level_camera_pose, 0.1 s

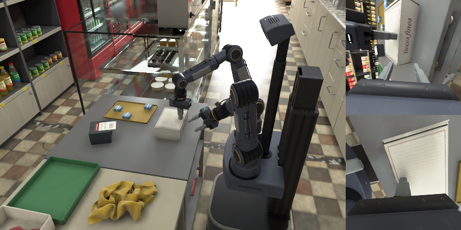R 18 876 1329, 0 100 0, -91 1 41, 0. L 85 867 1236, -80 57 19, 56 82 -13, 55. Base. Camera 1661, -2 54 84, 100 3 0
R504719582500600500409501541000 L521717559420557519556582487055 B500500500

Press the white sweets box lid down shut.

R504720582501600500409501541000
